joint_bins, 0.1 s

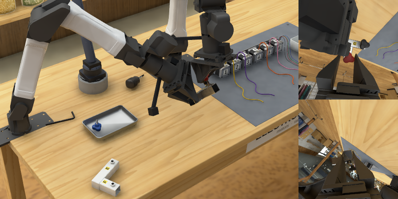R joints 60 19 108 -1 91 -59, 353 133 95, 41 70 -58, -69 -17 -70, 25. L joints 22 3 93 71 96 35, 342 179 156, 25 1 -97, -24 97 -6, 40. Camera 1216 -700 986, -63 49 -60, 60 80 2

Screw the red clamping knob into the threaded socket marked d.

128 128 128 128 128 128 50 114 110 151 108 109 154 145
